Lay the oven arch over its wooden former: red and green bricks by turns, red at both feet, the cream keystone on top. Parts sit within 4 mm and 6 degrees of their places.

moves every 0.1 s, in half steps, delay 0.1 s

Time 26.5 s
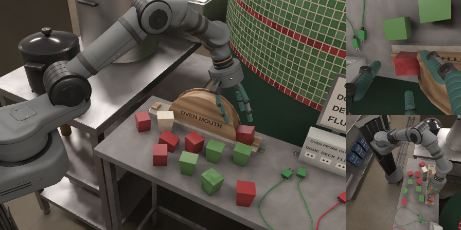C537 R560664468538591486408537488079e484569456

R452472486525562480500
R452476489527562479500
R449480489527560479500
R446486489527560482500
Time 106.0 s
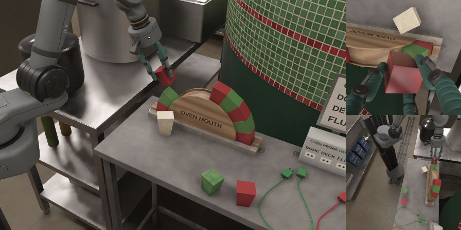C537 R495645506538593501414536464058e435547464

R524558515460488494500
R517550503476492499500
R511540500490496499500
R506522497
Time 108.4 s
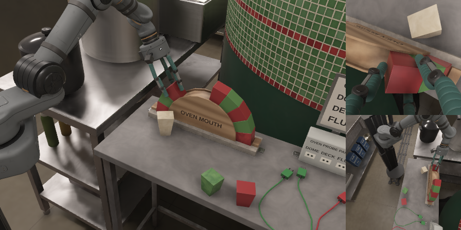C537 R504664509543587476419525446058e444567487

R501498499
R499494501
R490480504
R482460504
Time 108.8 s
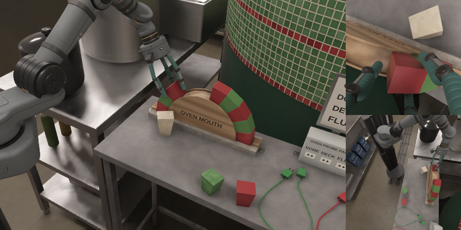C537 R505663509543587476420525446074e444567486

R479440490
R484428473
R500432443
R515444417499502501508
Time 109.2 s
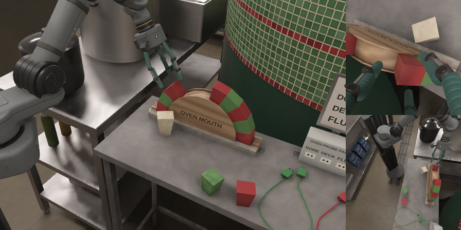C537 R501650505543587477420525446074e439559481

R529460399503506497500
R538476394507510496500
R539492392511514497500
R541504394516518501500
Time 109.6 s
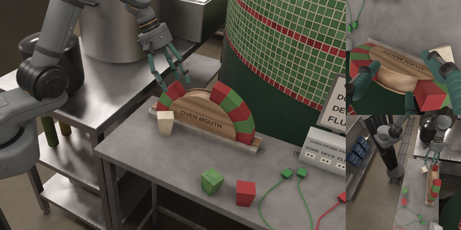C537 R507642484544587478418529451082e439549465

R542520395516520507500
R542532398517520514500
R541542402516522521500
R541548405516522527500
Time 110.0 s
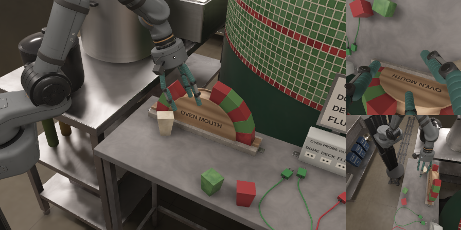C537 R516647461535592484410528467082e446546449

R538552405513520532500
R536554407511518534500
R538554408507512521500
R539552407
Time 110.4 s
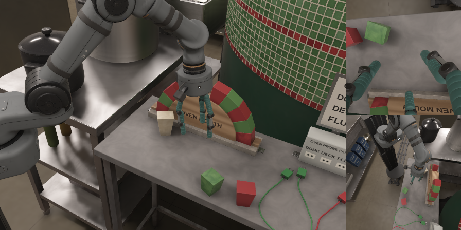C537 R524659440510599489402508484082e465555436

R536548412500500500500
R532546422
R527540442
R518532462
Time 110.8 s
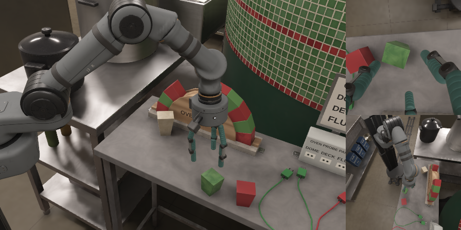C537 R531670421508599489401506485082e476562424

R510516482
hold
R500498500
hold
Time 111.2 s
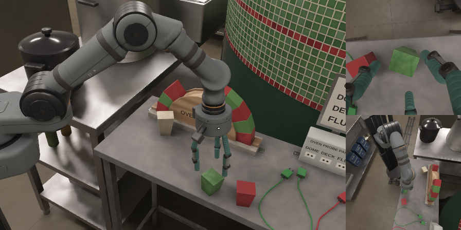C537 R533673418509599489401507484082e479565421

R500504500
R501524499
R503546497
R506564494
